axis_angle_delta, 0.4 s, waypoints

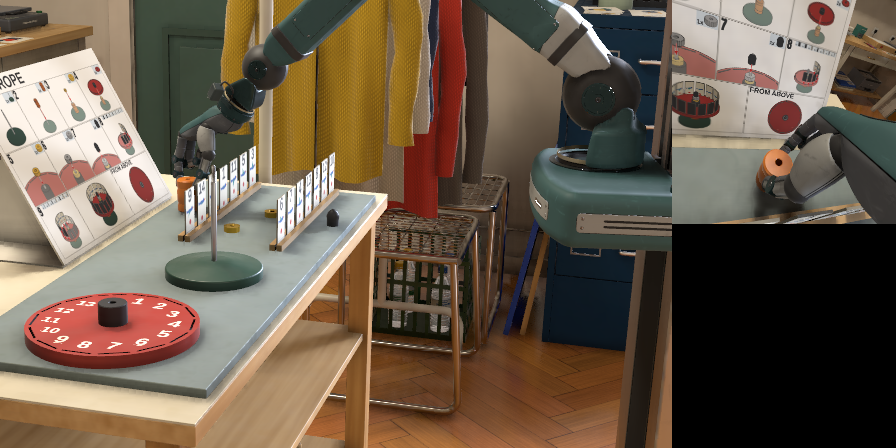R 714 -137 67, 16 30 -94, 75 -65 -8, 18, tips 15 24 124, 15 70 125, 6 43 66. Camera 363 1689 541, 5 -96 -28, -100 -6 2

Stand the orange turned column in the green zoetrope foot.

position: -0.8 2.7 6.4; rotation: 0.01 -0.09 1.00 2.2; gripper: 0.3; thumb: 0.1 0.9 -0.2; index: 0.1 -1.0 -0.2; middle: 0.0 0.0 -0.2
